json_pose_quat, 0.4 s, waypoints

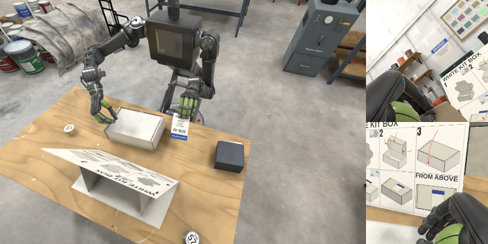R 607 -62 133, -2 67 -74, 100 2 -1, 4, tips 15 38 124, 21 57 125, 4 56 125, -13 57 122, -27 59 109. L 512 243 187, 85 12 -51, -50 -6 -86, 0, tips 15 -42 123, 20 -52 125, 4 -54 124, -12 -50 121, -27 -51 110. Base. Camera 974 425 767, -58 -22 -78, -37 93 1
{"right": {"position": [0.607, -0.062, 0.133], "rotation": [0.261, -0.654, -0.665, -0.250], "gripper": 0.004, "thumb": [0.015, 0.038, 0.124], "index": [0.021, 0.057, 0.125], "middle": [0.004, 0.056, 0.125], "ring": [-0.013, 0.057, 0.122], "little": [-0.027, 0.059, 0.109]}, "left": {"position": [0.512, 0.243, 0.187], "rotation": [0.375, -0.652, 0.573, -0.325], "gripper": 0.000, "thumb": [0.015, -0.042, 0.123], "index": [0.020, -0.052, 0.125], "middle": [0.004, -0.054, 0.124], "ring": [-0.012, -0.050, 0.121], "little": [-0.027, -0.051, 0.110]}, "base": [0.000, 0.000, 0.000]}

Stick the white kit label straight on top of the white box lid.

{"right": {"position": [0.606, -0.063, 0.133], "rotation": [0.260, -0.655, -0.663, -0.252], "index": [0.021, 0.056, 0.125]}, "left": {"position": [0.529, 0.142, 0.190], "rotation": [0.373, -0.648, 0.578, -0.327], "thumb": [0.016, -0.049, 0.121], "index": [0.020, -0.046, 0.123], "middle": [0.004, -0.053, 0.123]}}
